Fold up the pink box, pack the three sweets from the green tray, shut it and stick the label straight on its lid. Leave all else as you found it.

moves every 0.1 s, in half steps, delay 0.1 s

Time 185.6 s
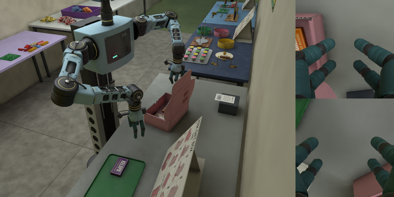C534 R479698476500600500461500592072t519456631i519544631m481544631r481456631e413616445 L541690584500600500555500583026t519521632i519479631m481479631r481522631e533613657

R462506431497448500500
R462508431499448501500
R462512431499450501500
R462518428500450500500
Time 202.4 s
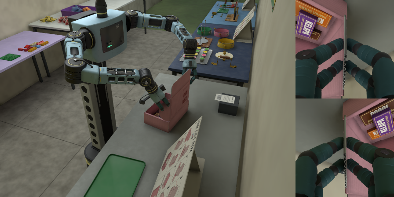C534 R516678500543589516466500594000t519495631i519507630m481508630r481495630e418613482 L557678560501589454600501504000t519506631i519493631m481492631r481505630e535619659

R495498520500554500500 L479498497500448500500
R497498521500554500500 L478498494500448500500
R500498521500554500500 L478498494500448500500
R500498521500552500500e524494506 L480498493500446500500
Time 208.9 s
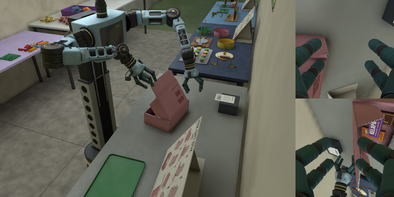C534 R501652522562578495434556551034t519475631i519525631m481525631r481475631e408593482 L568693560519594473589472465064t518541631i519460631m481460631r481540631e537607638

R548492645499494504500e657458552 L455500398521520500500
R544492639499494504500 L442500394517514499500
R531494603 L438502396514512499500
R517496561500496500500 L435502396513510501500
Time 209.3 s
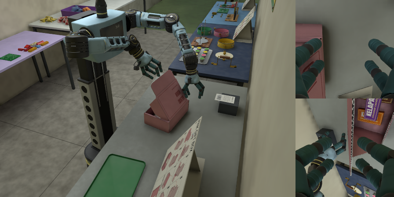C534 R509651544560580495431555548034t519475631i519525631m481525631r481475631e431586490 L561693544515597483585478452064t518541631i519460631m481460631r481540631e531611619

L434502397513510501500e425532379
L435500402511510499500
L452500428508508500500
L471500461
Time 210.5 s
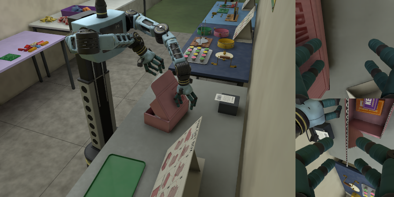C534 R512653548560580496431555547027t519478631i519521631m481521631r481479631e436588492 L549694525515598490581483444064t518541631i519460631m481460631r481540631e518616600

R529544504t500504500m500495500r500505500 L496500507
R524544503t500504500i500496500m500495500r500505500 L495502506
R519530503t500504500i500496500m500495500r500505500
R509516502t500504500i500496500m500495500r500505500 L493500505
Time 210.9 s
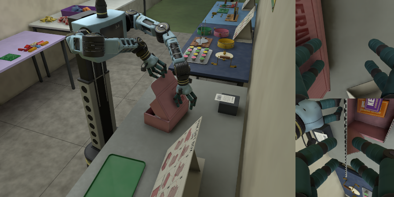C534 R516660549561579495431556546018t519483631i519517631m481515631r481484631e440592493 L549695525515598490581482444064t518541631i519460631m481460631r481540631e519616601

Rt500504500i500496500m500495500r500505500 L495500506
Rt500504500i500496500m500495500r500505500 L495500506
Rt500504500i500496500m500495500r500505500
R499500501497500497500t500504500i500496500m500495500r500505500 L495502506
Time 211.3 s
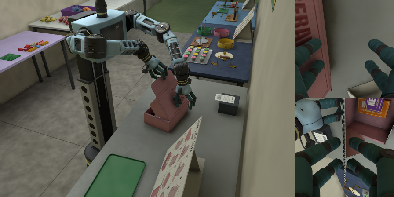C534 R517661549561579495431556546008t519488631i519512631m481510631r481490631e441592493 L548695526515598490581482444064t518541631i519460631m481460631r481540631e519615601

R496504502491500486500t500504500i500496500m500495500r500505500 L495502506
R493506505483500474500t500504501i500496501m500500499r500499500 L492502506499500499500
R490508508477500463500t500502500i500496500m500500499r500499499
R490510508472500459500i500499500m500496499r500504499
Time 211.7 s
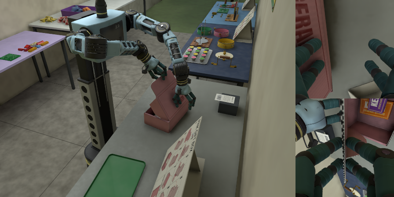C534 R517662549567574491436564543000t519492632i519509632m481508631r481491632e442594494 L547695526516598490581481445064t518541631i519460631m481461631r481540631e520615602

R489512509472500456500t500508495i500487493m500484493r500517492 L496502504
R488514511472500456500t500516491i500476485m500474485r500529484 L495502506
R486518512472500456500t500520488i500469479m500469479r500535477 L495502506499500499500
R484520512471500455500m500471480 Lm500497500
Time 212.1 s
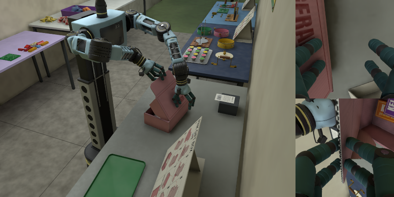C534 R516663550582555481452582532000t519494630i519507631m481504630r481491632e447600497 L547695527516598490581481445063t518541631i519461631m481462631r481540631e521615602

R482524514471500455500r500535476e551552545 L495502503i500498501
R482528514471500455500m500472481r500534477e549560550 Li500497501m500496500e497502497
R485532514471500455500e539578546 Lm500495500
R488534511471500455500e522598536 L497502503i500496500
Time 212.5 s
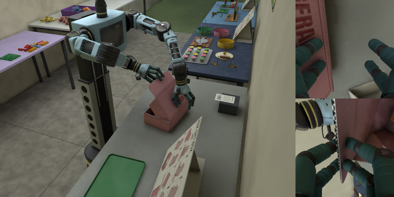C534 R513667551592531475473595518000t519493630i519507630m481503630r481490632e455609503 L547696527516598489581480445062t518541631i519462631m481462631r481540631e521614603

R489538509471500455500m500474482e506612529 Lm500494500
R493540507469500456500e493616526
R496542504468500455500e484612524 Li500495500
R499544501468500455500i500472482m500475483r500536476e476608524 Lm500493499
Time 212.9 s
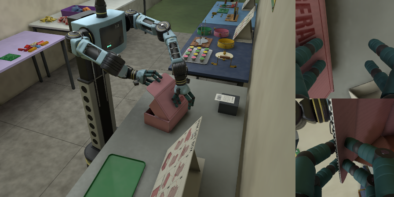C534 R511671553596504472497600503000t519493630i519506630m481502630r481490632e455626508 L547695527517598489581480445062t518541631i519462631m481462631r481540631e521615603

R503546497469500456500e470602524
R507546495469500456500e463596526 Li500493499m500492499
R511550491469500456500e461592529
R515552489469502459500e458588535 Lm500491500
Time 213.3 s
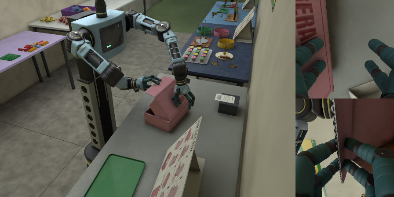C534 R511677553593476473521597487000t519493630i519505630m481503630r481491632e450642512 L547695527517598489581480445062t518541631i519463631m481462630r481540631e521615603

R520554483474502466500e461580538 Li500491500m500490500
R526552480480502474500m500472481e467566537
R522538482488500484500i500473482m500470479e477544528 Li500491500m500489500
Li500490500
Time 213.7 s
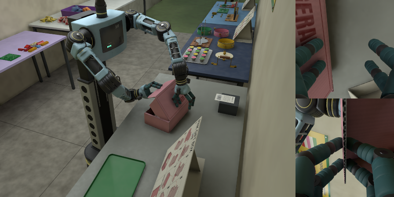C534 R514684551587455478539588473000t518493630i519505630m481507631r481494630e445653518 L547695527517598489581480445062t518541631i519462631m481462630r481540631e521615603

Rm500467478r500529480
Li500490500m500489500
Li500489499m500488500
Rm500466477
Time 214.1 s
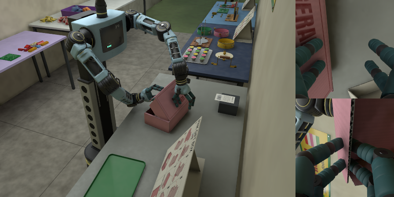C534 R515686551586453479541587471000t518493630i519506630m481508632r481496630e444654519 L547695527517598489581480445063t518541631i519462631m481461631r481540631e521615603

R500506497505500507500t500510496i500485492m500481491r500515492
R496510502511500515500t500500501i500499500m500499500r500499500e482506484 L493506505500500497500i500489500m500488500
R495512503517500523500t500498500i500502500m500502500r500498500e470506473 L492506506
R496510502521498530500t500496500i500504500m500503499r500496500e463506464 L492506506498500496500i500489500m500488500
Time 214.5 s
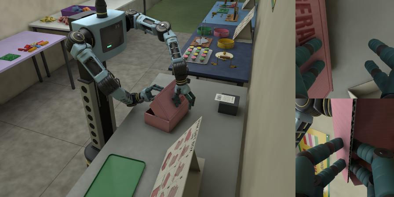C534 R515687551587457477537589473000t518491630i519507631m481510633r481494631e442655517 L547695527517598488581479445064t518541631i519460631m481460631r481540631e521614603

R500508500525498535500t500490500i500512499m500511498r500488500e464498459
R500506500528498538500t500479500i500524500m500524497r500473499
R499506501528500541500t501474499i500522500m500522498r500476500
R496506502528500541500t501476498m500513499r500485500
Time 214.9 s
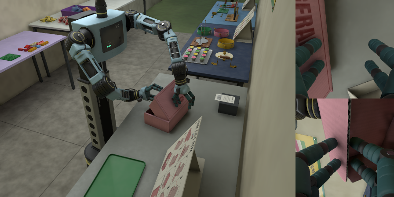C534 R514689551594477473520597486033t518473631i519523631m481526631r481477631e437654511 L547695527518598488581478445065t518541631i519460631m481460631r481540631e522614604

R495506503528500541500t501485498m500504500 L492506506499502499500
R493506505529498542500t500499500 L490502508498500496500
R492508506529498542500t500507502i500493500m500494500r500507500 L488500508
R492508506528500544500t500511502i500489499m500491499r500511499 L486498509498500496500i500492499
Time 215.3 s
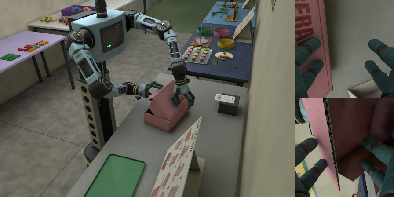C534 R513691551596503472498600501060t519456629i519532631m481533631r481465631e434651506 L546695527519597487581477445066t518541631i519459631m481459631r481540631e522613604

R490510508528500544500t500511501 L485496511497500497500m500491499
R489510509529500545500e494476473 L484496512497502497500i500492499
R489514509529500545500t500512500i500499499m500497499r500504499 L484496512497500497500
R490518508531498546500t500513499i500499499m500496499r500504499 L485498511497500495500
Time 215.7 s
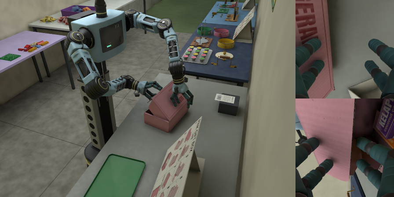C534 R510692553592527473476596516049t519457630i519522630m481525630r481475630e432649502 L544694528521597485580474446065t518541631i519460631m481460631r481540631e524611606

R493520507531498544500t500510501i500511501m500508501r500492501 L485500511497500495500
R490520508529498542500t500507501i500511501 L484504512497500495500
R490522508525498535500t500505501i500509501 L481502512495500493500
R490524508520498529500t500501502i500504501 L480502514495500493500
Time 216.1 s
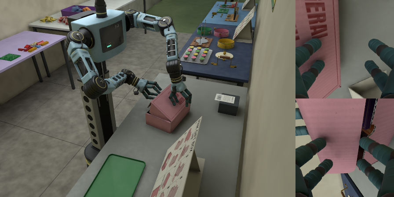C534 R508695555584550479456585530045t518470630i519531631m481530630r481470631e431646500 L543693530525596483579470446065t518541631i519459631m481460631r481540631e525608608

R490526508514498520500i500501500 L480502514494500492500i500493500e505482507
R492528506t501496501 L481504515494500492500e503480505
R493532505505500507500t501495501 L481504512494500492500i500497500m500495500
R495532503t501495500 L482504514495500493500i500499500m500497500
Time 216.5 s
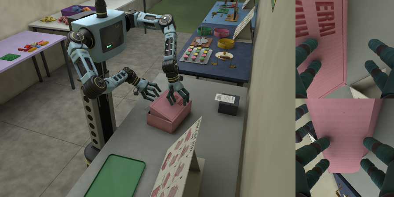C534 R506699557578560484448578535046t519471631i519533631m481533631r481468631e431647499 L540694531529594480578465448070t518541631i519455631m481455631r481540631e526605609

R495532503500500500500t500495500 L484506512497502492500i500501500m500499500
R493532505497500497500t500496500 L486508509495502490500i500503500m500500501
R493532505495500493500t500497500 L489508509495500490500i500505500m500501500e505508507
R493534505494500492500 L490510508494500492500i500505500m500502500e506514508
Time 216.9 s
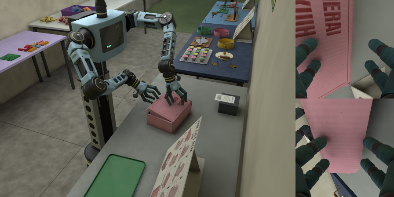C534 R505704557578560483448578535050t519467631i519533631m481533631r481468631e430649501 L538694533533592478576460448069t518541631i519455631m481455631r481540631e526604610

R488526508494500492500 L492514506492500490500m500502500e506520508
R478510515497500495500 L492518506492500488500m500502500
R467494522t500501500 L490522508491500484500m500502500
R462484528t500502500 L490526508489500482500m500502500
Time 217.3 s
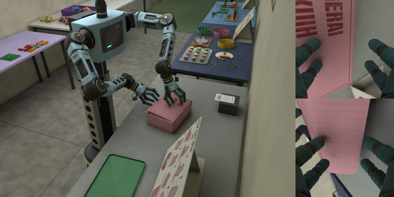C534 R503708558581556482451581533052t519465631i519533631m481533631r481468631e429652503 L537696534538589474573454450065t518541631i519459631m481458631r481540631e527606611

R467486522e495504503 L492524506491500484500e499524499
R478490515e500498503
L500516500495500493500
Li500495501m500495501
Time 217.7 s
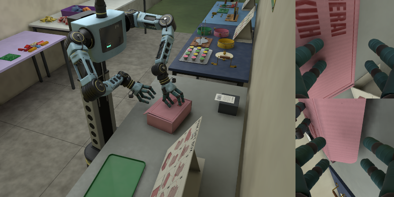C534 R498705562581556482452581533051t519466631i519533631m481533631r481468631e429652503 L535698535544585470570447452060t518541631i519464630m481464630r481540631e527608611

L505514497i500494501m500493501
Li500493502
Li500492502m500491502
Li500491502m500490502
R504502498 Li500490501m500489501
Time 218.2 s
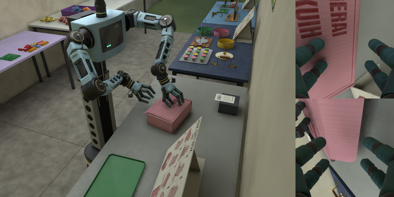C534 R498705562581556482452581533050t519467631i519533631m481533631r481468631e429652503 L535698535544585470570447452060t518541631i519464631m481465631r481540631e527608611

Li500489501m500489501
Li500489501m500488501
Li500488501m500487501
Li500488501
